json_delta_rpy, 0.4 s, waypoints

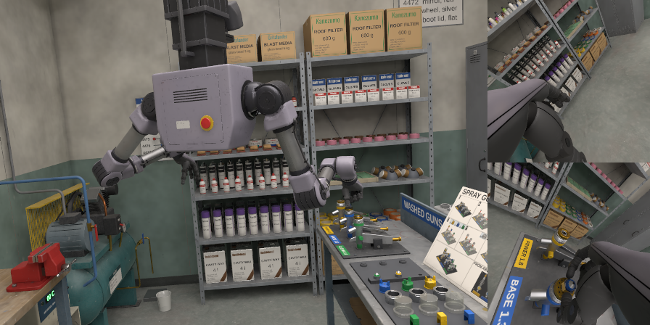R 525 -347 140, -3 -1 -100, 100 3 -3, 13, tips 16 27 108, 23 66 110, 5 44 73, -11 40 65, -27 38 58. L 401 362 283, 0 0 -100, -100 0 0, 96, tips 15 12 123, 26 -105 124, 5 -106 125, -16 -106 122, -40 -102 103. Base. Camera -1134 -683 583, 89 44 -13, 43 -90 -8

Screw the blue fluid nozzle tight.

{"right": {"position": {"x": 2.6, "y": 1.2, "z": 1.1}, "rotation": {"roll": 0.6, "pitch": 0.1, "yaw": 47.7}, "grip": 0.14, "thumb": {"thumb_x": 0.1, "thumb_y": 0.2, "thumb_z": -0.4}, "index": {"index_x": -0.2, "index_y": 0.2, "index_z": 0.1}, "middle": {"middle_x": 0.0, "middle_y": 0.1, "middle_z": 0.4}, "ring": {"ring_x": 0.0, "ring_y": -0.5, "ring_z": 0.6}, "little": {"little_x": -0.2, "little_y": -0.4, "little_z": 0.7}}, "left": {"position": {"x": 0.1, "y": -0.2, "z": 0.0}, "rotation": {"roll": 0.1, "pitch": 0.0, "yaw": 0.0}}, "base": {"forward": 0.2, "left": 0.1, "turn_left": 0.0}}
